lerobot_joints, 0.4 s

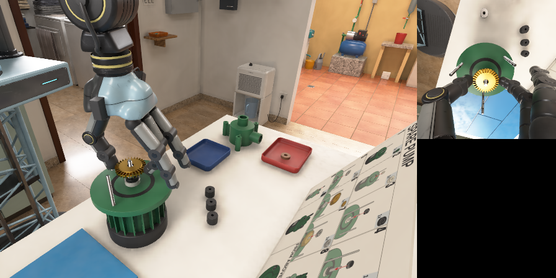R joints 36 28 34 118 -23 40 4, 623 -80 172, 2 1 -100, 99 14 2, 54, tips 0 -41 176, 30 99 175, 0 36 178, -30 94 177. Torso joints 565. Base. Camera 896 -412 467, -29 81 -51, 94 35 3
{"j1.pos": 36.0, "j2.pos": 27.7, "j3.pos": 33.5, "j4.pos": 117.6, "j5.pos": -22.8, "j6.pos": 39.7, "j7.pos": 4.1, "grip.pos": 36, "thumb_x.pos": 0.0, "thumb_y.pos": -41.1, "thumb_z.pos": 175.9, "index_x.pos": 30.3, "index_y.pos": 98.5, "index_z.pos": 175.2, "middle_x.pos": 0.0, "middle_y.pos": 36.4, "middle_z.pos": 178.1, "ring_x.pos": -30.3, "ring_y.pos": 94.5, "ring_z.pos": 176.6, "t1.pos": 565.2, "forward.pos": 0.0, "left.pos": 0.0, "turn_left.pos": 0.0}

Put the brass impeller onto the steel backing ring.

{"j1.pos": 36.8, "j2.pos": 26.2, "j3.pos": 34.4, "j4.pos": 117.2, "j5.pos": -21.3, "j6.pos": 41.4, "j7.pos": 3.3, "grip.pos": 46, "thumb_x.pos": 0.0, "thumb_y.pos": -48.6, "thumb_z.pos": 175.9, "index_x.pos": 30.3, "index_y.pos": 110.5, "index_z.pos": 168.2, "middle_x.pos": 0.0, "middle_y.pos": 44.7, "middle_z.pos": 178.1, "ring_x.pos": -30.3, "ring_y.pos": 108.0, "ring_z.pos": 169.6, "t1.pos": 565.3, "forward.pos": 0.0, "left.pos": -0.1, "turn_left.pos": 0.0}
